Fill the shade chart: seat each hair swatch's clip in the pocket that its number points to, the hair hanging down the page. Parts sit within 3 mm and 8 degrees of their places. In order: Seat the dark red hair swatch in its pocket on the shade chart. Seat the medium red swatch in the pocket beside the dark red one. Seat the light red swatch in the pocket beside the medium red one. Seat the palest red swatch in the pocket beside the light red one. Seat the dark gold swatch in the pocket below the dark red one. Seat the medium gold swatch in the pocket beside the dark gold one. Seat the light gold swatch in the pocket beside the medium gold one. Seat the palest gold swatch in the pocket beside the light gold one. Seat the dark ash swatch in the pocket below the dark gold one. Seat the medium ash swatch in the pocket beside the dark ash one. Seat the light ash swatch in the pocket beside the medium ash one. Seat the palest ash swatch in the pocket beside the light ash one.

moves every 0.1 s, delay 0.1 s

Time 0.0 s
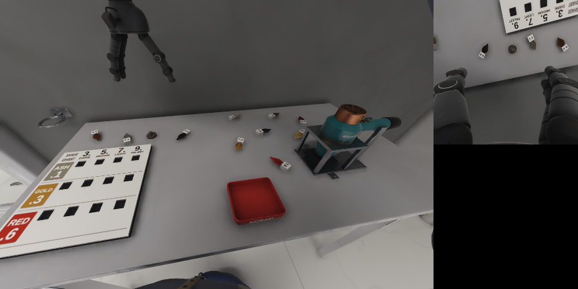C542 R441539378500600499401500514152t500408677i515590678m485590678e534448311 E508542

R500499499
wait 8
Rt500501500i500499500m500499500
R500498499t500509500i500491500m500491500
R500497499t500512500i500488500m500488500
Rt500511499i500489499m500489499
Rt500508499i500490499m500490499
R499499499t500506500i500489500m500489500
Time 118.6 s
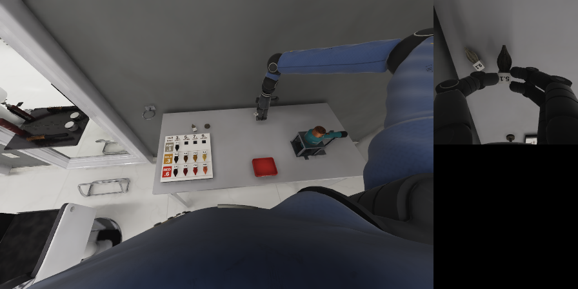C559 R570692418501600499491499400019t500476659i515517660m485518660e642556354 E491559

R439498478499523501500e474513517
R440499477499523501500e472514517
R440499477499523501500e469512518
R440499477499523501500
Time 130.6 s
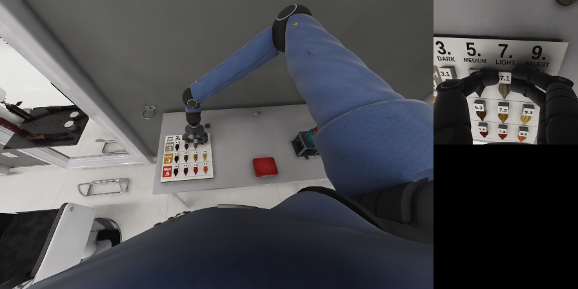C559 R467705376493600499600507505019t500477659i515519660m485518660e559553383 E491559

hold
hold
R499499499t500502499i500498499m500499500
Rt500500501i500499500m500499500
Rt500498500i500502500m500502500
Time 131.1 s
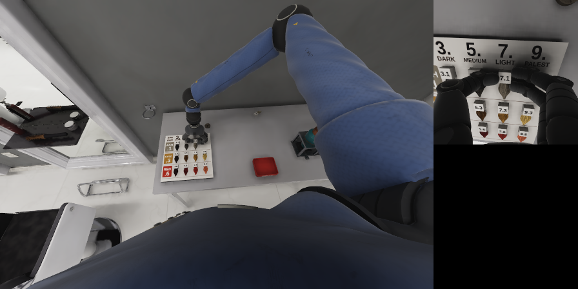C559 R467705376492600499600508505019t500477659i515519660m485518660e559553383 E491559

Rt500497500i500503500m500503500
R500499499t500496499i500505500m500505500
R500497499t500492501i500509500m500509500
R500488499t500493500i500509500m500511500
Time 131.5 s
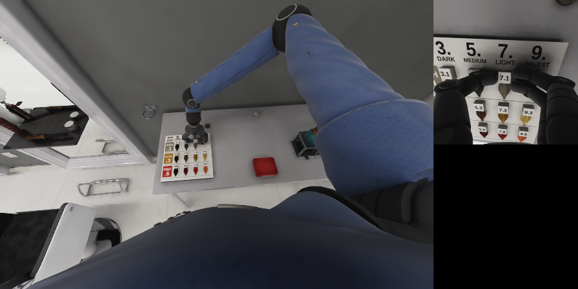C559 R467705376493600499600507505027t500473659i515522660m485522660e559552383 E491559

R502479500t500496499i500507500m500508500
R513470507500502500500
R527468515500505499500
R541478523500509499500e540481497
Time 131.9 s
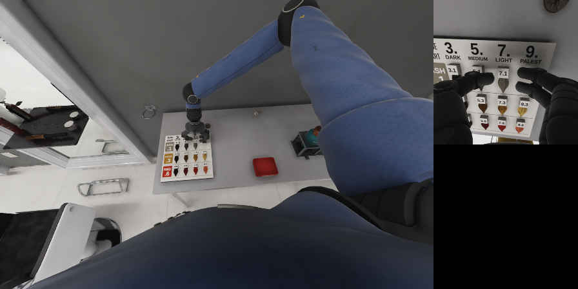C559 R470697377492600500600508504041t500467659i515530660m485531660e564547383 E491559

R550490528500512499500e545490494
R552497531500515499500e545496493
R552500530499516499500
R551497532500516499500
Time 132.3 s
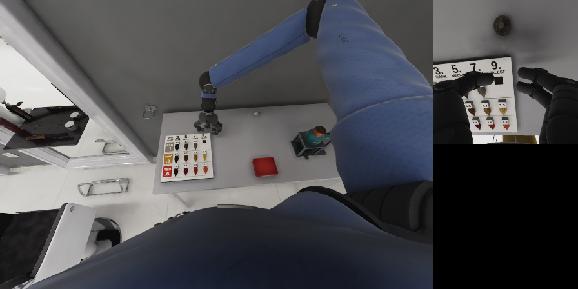C559 R490692389494600501599506486041t500467658i515531660m485531660e582541381 E491559

R553500530500516498500e548514488
R552499529500515498500e548518486
R554499530500515498500e542509486
R553499530500516499500e533503487
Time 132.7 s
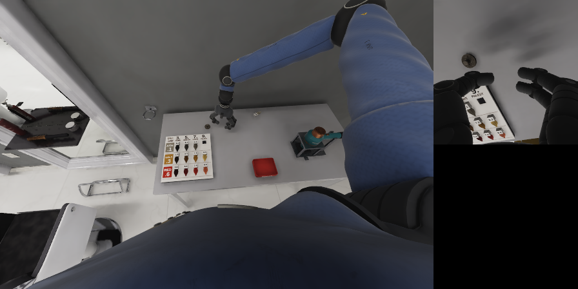C559 R513693403495600501593505463041t500467658i515531660m485531660e603546375 E491559

R551496531500516499500
R552500530500516498500
R553499531500516498500
R553498531499516499500
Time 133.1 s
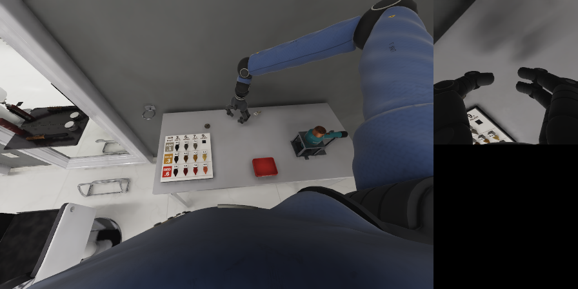C559 R537692416497600501581503442041t500467658i515531660m485531660e617545369 E491559

R553498530499515499500e517502491
R552500530500514499500e514502493
R550504530500513499500
R541515523500510499500
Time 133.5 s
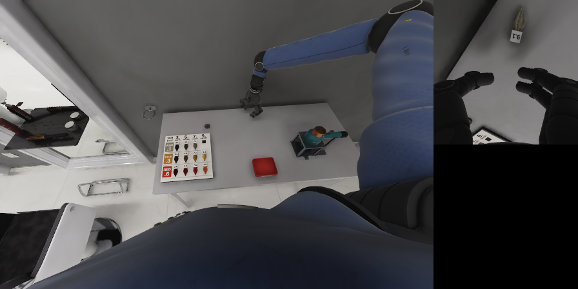C559 R560693430498600500566501425041t500467658i515531660m485531660e625547365 E491559

R530524516501506499500
R516524509
R505519503
R499509499501500499500
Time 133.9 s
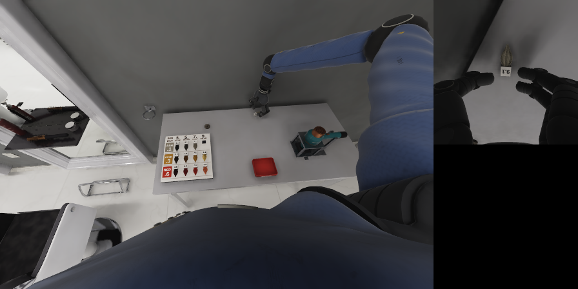C559 R574703438499600500558500418041t500467658i515531660m485531660e626553364 E491559

hold
hold
R499498499
hold
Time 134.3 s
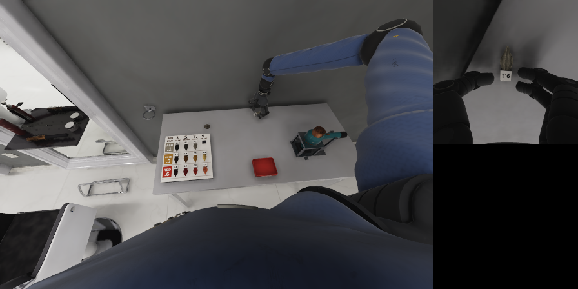C559 R575705438500600500558500418041t500467658i515531660m485531660e626555364 E491559

hold
hold
R498498499
hold
hold
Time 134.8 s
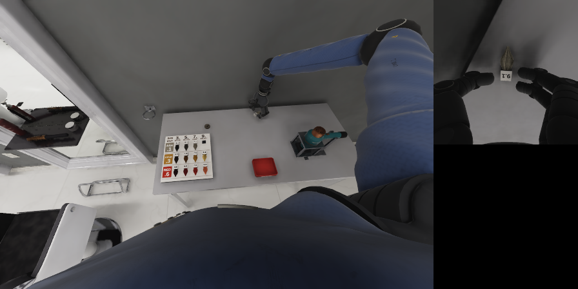C559 R574705438500600500558500418041t500467658i515531660m485531660e626555364 E491559

hold
R500503498t500507500i500495500m500495500
R499508496
R499509497i500495500m500495500
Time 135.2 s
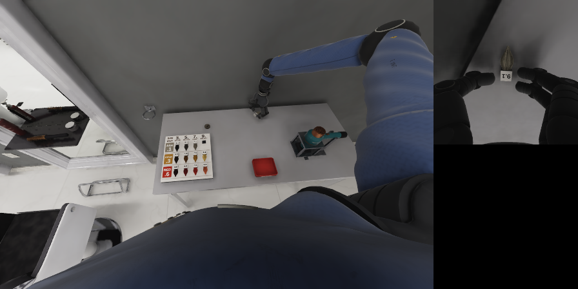C559 R575707438500600500558500418036t500471658i515529660m485529660e626556365 E491559

R499507499i500495500m500495500
Rt500501500i500495500m500495500
Rt500502500i500495500m500495500
Rt500503500i500495500m500495500
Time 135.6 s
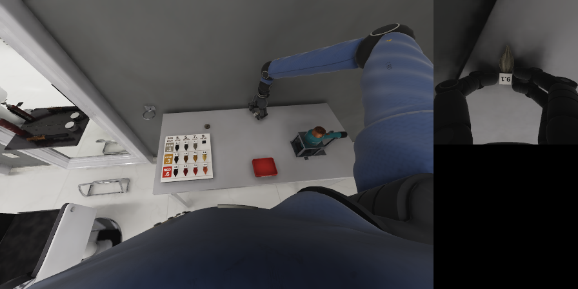C559 R574710437500600500558500418026t500474658i515523660m485523660e625558365 E491559

Rt500503500i500495500m500495500
Rt500504500i500495500m500495500
Rt500500499i500500499m500499500
R499497498t500501499i500499499m500499499
R499489498t500502498
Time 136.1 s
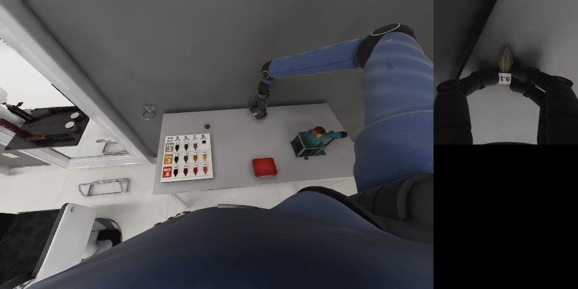C559 R574710437500600500558500418020t500476659i515519661m485519661e625558365 E491559

R498478497500501500500t500504498i500497499m500497498
R491465489499506500500t500504499m500497499e506484498
R481459479499513499500
R469468468499523499500
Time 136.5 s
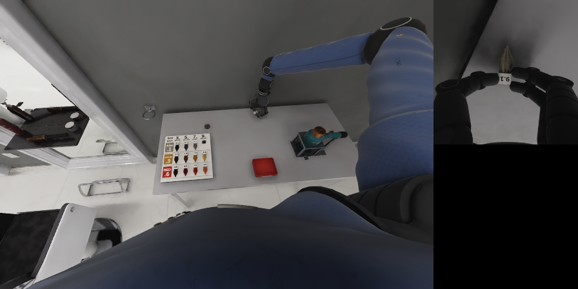C559 R573701435499600500554500416019t500477658i515519660m485519660e628552363 E491559

R459481460499531500500
R454492458499535500500e495507503
R452496460498536500500
R450498464498536500500
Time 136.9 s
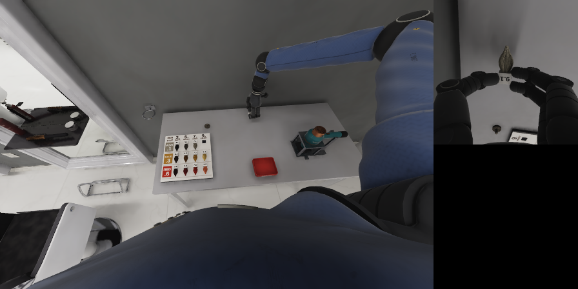C559 R557691421500600500515500401019t500477659i515519660m485519660e630550363 E491559

R446498465498536500500
R444498466498537501500e475516513
R444498468498537501500
R445499469498536501500
